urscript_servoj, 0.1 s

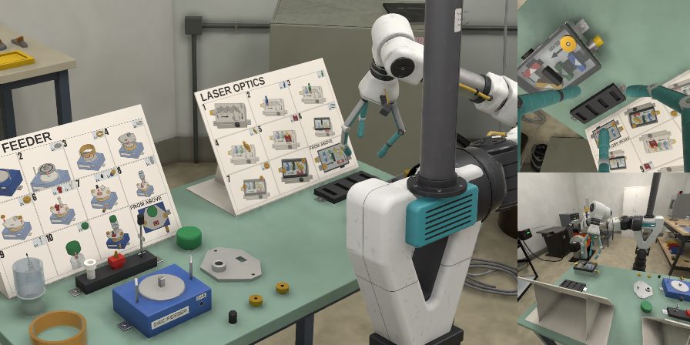R joints 74 71 -44 136 85 -110 31, 499 -345 186, 31 -10 -95, 86 46 23, 69, tips 0 -42 200, 35 20 199, -36 21 200. Torso joints 290. Base. Camera -759 923 946, 72 -55 -42, -61 -79 1
servoj([1.2914, 1.2375, -0.7643, 2.3788, 1.4762, -1.9153, 0.5492])
rq_move(154)
set_thumb([0.000, -0.042, 0.200])
set_index([0.035, 0.020, 0.199])
set_middle([-0.036, 0.021, 0.200])
set_torso([0.290])
set_base([0.000, 0.000, 0.0000])

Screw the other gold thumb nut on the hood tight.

servoj([1.3198, 1.2305, -0.7940, 2.3834, 1.4305, -1.9001, 0.5523])
rq_move(153)
set_index([0.036, 0.020, 0.199])
set_base([0.000, 0.000, 0.0002])
